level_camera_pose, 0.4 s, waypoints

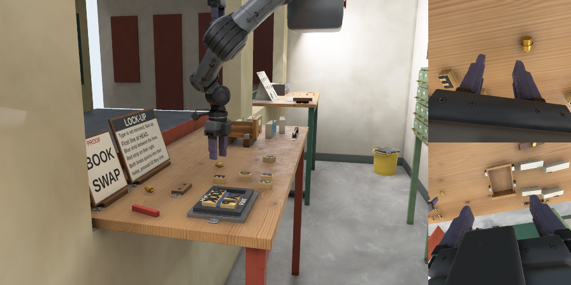R 19 -156 1873, 0 100 0, 29 0 96, 94. L 12 332 1352, 0 100 0, 59 0 81, 46. Base. Camera 395, 0 21 98, 100 1 0
R505461718500600500529500596094 L503583588500600500559500581046 B500500500

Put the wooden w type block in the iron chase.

L526583606500600500567500574046
